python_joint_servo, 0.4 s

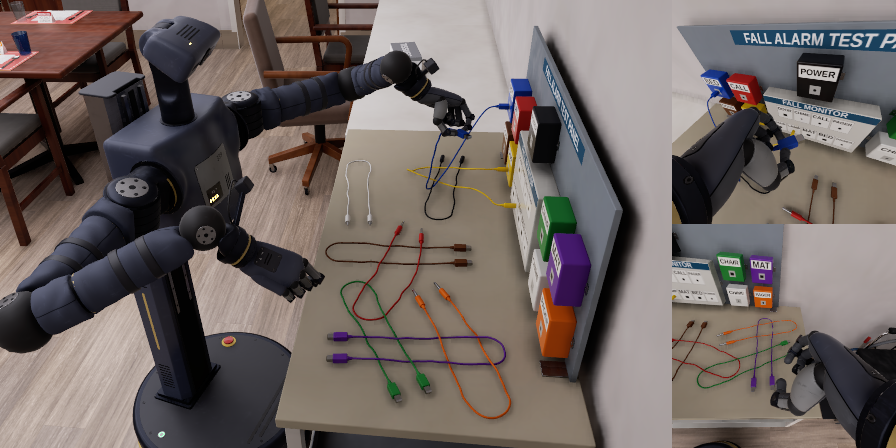R joints 74 86 -53 131 -90 62 -118, 440 -249 224, 3 50 -86, 100 -7 0, 14, tips 18 26 107, 18 67 108, 6 43 75, -10 40 67, -21 39 59. L joints 89 54 -62 105 54 -96 103, 612 294 278, 40 -30 -87, -60 -80 0, 3, tips 19 -36 106, 18 -63 108, 6 -44 63, -10 -42 56, -22 -41 51. Torso joints 592. Base. Camera 840 -1012 941, -32 76 -57, 93 36 -4
right.servo_j([1.298, 1.502, -0.931, 2.284, -1.576, 1.087, -2.053])
right.gripper.move(0.014)
right.move_thumb(0.018, 0.026, 0.107)
right.move_index(0.018, 0.067, 0.108)
right.move_middle(0.006, 0.043, 0.075)
right.move_ring(-0.010, 0.040, 0.067)
right.move_little(-0.021, 0.039, 0.059)
left.servo_j([1.558, 0.951, -1.083, 1.837, 0.935, -1.681, 1.799])
left.gripper.move(0.003)
left.move_thumb(0.019, -0.036, 0.106)
left.move_index(0.018, -0.063, 0.108)
left.move_middle(0.006, -0.044, 0.063)
left.move_ring(-0.010, -0.042, 0.056)
left.move_little(-0.022, -0.041, 0.051)
torso.move(0.592)
base.move(0.000, 0.000, 0.000)

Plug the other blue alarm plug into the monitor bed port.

right.servo_j([1.296, 1.509, -0.932, 2.283, -1.570, 1.080, -2.061])
right.gripper.move(0.015)
right.move_index(0.018, 0.068, 0.108)
left.servo_j([1.560, 0.946, -1.084, 1.837, 0.933, -1.685, 1.802])
left.gripper.move(0.000)
left.move_thumb(0.022, -0.065, 0.081)
left.move_index(0.026, -0.029, 0.080)
left.move_ring(-0.011, -0.042, 0.056)
left.move_little(-0.021, -0.041, 0.051)
base.move(0.000, 0.000, -0.041)
